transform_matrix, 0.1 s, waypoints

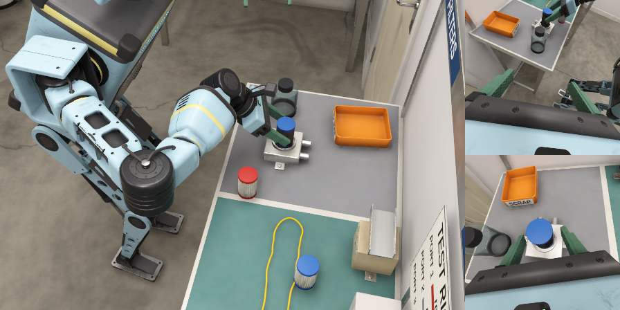R 519 -72 83, 67 26 -70, 38 -93 1, 70. L 374 286 180, 28 -71 -64, -94 -35 -1, 110. Camera 673 -922 1028, -20 60 -77, 95 32 0
right matrix: 0.642 0.380 0.666 0.519 0.274 -0.925 0.264 -0.072 0.716 0.013 -0.698 0.083; gripper: 0.070
left matrix: 0.216 -0.937 0.276 0.374 -0.608 -0.350 -0.713 0.286 0.764 -0.014 -0.645 0.180; gripper: 0.110

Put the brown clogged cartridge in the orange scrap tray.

right matrix: 0.632 0.382 0.674 0.536 0.274 -0.924 0.266 -0.065 0.725 0.017 -0.689 0.066; gripper: 0.065
left matrix: 0.218 -0.938 0.269 0.375 -0.611 -0.346 -0.712 0.286 0.761 -0.009 -0.649 0.179
